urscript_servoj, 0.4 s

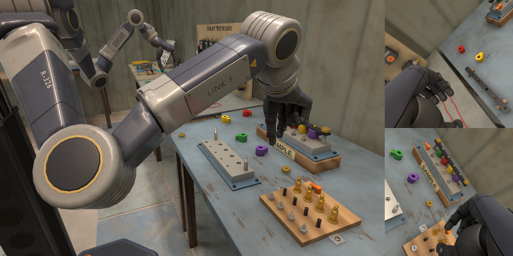R joints 63 53 -60 87 63 -79 -23, 516 -314 193, 0 0 -100, 87 50 0, 12, tips 15 28 125, 15 65 125, 6 44 75, -10 40 66, -21 39 60. L joints 71 46 -49 109 51 -97 -5, 437 346 252, 0 0 -100, -98 18 0, 39, tips 15 -20 124, 21 -74 125, 4 -74 125, -12 -75 122, -27 -77 109. Torso joints 636. Base. Camera 204 -688 425, 28 87 -41, 94 -33 -5
servoj([1.0968, 0.9212, -1.0406, 1.5251, 1.0913, -1.3750, -0.3938]) # right
rq_move(224) # right
set_thumb([0.015, 0.028, 0.125]) # right
set_index([0.015, 0.065, 0.125]) # right
set_middle([0.006, 0.044, 0.075]) # right
set_ring([-0.010, 0.040, 0.066]) # right
set_little([-0.021, 0.039, 0.060]) # right
servoj([1.2312, 0.8052, -0.8493, 1.9080, 0.8917, -1.6868, -0.0802]) # left
rq_move(151) # left
set_thumb([0.015, -0.020, 0.124]) # left
set_index([0.021, -0.074, 0.125]) # left
set_middle([0.004, -0.074, 0.125]) # left
set_ring([-0.012, -0.075, 0.122]) # left
set_little([-0.027, -0.077, 0.109]) # left
set_torso([0.636])
set_base([0.000, 0.000, 0.0000])

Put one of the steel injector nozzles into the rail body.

servoj([1.1187, 0.8055, -1.0881, 1.4708, 1.0224, -1.2779, -0.4850]) # right
rq_move(223) # right
set_index([0.015, 0.066, 0.126]) # right
rq_move(150) # left
set_index([0.021, -0.075, 0.125]) # left
set_little([-0.027, -0.078, 0.109]) # left
set_base([0.000, 0.000, 0.0002])
